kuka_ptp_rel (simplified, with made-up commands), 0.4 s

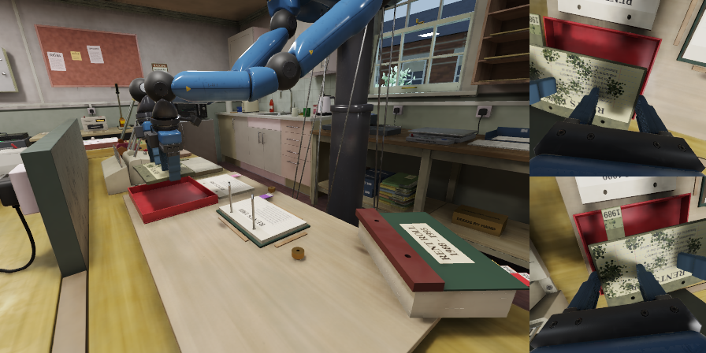R joints -4 44 49 10 -92 3, 676 -129 139, 0 18 -98, -4 98 18, 64. L joints -14 47 44 10 -88 17, 669 24 137, 1 -18 -98, -5 98 -18, 64. Torso joints 749. Base. Camera 807 727 321, -51 -80 -30, -84 55 -3

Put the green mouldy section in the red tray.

R: PTP_REL {A1 0.04, A2 0.11, A3 -0.30, A4 0.01, A5 0.15, A6 -0.09}
R: GRIP(63.0)
L: PTP_REL {A1 -0.03, A2 0.14, A3 -0.41, A4 -0.01, A5 0.23, A6 -0.03}
L: GRIP(63.0)
SET_torso({t1 -33.9})
